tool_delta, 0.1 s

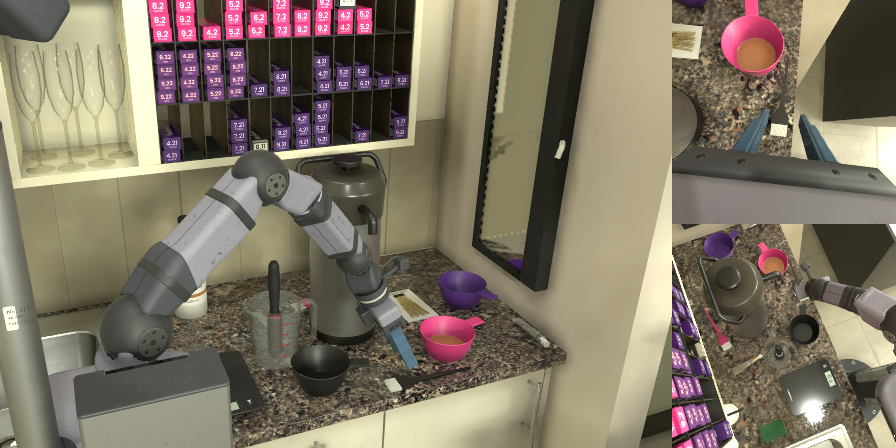R 160 828 1206, 42 90 13, 34 -2 -94, 57. Camera 909, 1 40 92, 100 -2 0

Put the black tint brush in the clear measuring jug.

R489499524502499499500
